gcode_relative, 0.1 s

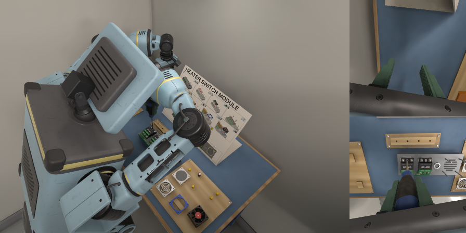R 376 71 200, -5 -1 -100, 34 -94 0, 29. L 600 317 126, 1 0 -100, -100 0 -1, 51. Base. Camera 79 -553 973, 36 53 -76, 85 -53 4

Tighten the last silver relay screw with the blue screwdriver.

T1 G91 G1 X0.7 Y1.0 Z0.0 A-0.4 B-0.1 C-12.9 S0.0
